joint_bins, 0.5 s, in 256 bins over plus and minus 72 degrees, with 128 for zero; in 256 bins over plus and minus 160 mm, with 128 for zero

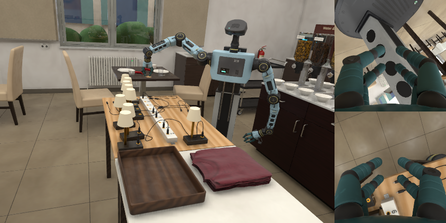R joints 38 130 -79 85 105 -75 -151, 61 -724 997, -37 -12 -92, -31 95 0, 26, tips 18 -21 131, 19 21 131, -19 21 131, -19 -21 131. L joints -5 34 -98 34 7 50 -146, -27 223 508, -10 -77 -63, 66 -53 53, 17, tips 19 17 131, 19 -17 131, -19 -16 131, -19 17 131. Torso joints 701. Base. Camera 2051 122 1465, -89 -28 -36, -33 94 7

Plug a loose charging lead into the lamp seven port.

118 129 128 154 99 143 136 59 128 128 128 128 128 128 128 128 128 128 128 128 128 128 128 128 128 128 128 40 128 128 128 128 128 128 128 128 128 128 128 128 128 128 128 128
